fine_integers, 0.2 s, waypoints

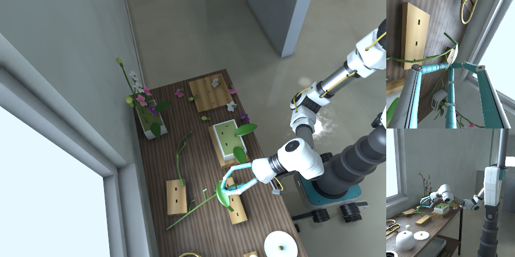R 625 53 157, 80 5 -59, 59 -16 79, 4, tips 0 -12 199, 7 4 199, -3 4 199. Base. Camera 686 281 1079, 1 -48 -88, -98 18 -10
62471,5310,15687,18086,15804,9610,421,0,-1205,19939,744,424,19853,-324,368,19941,0,0,0

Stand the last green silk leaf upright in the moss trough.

59666,-5209,21867,15935,16060,8045,0,0,-916,19849,501,264,19761,-28,22,19806,-2,-21,0
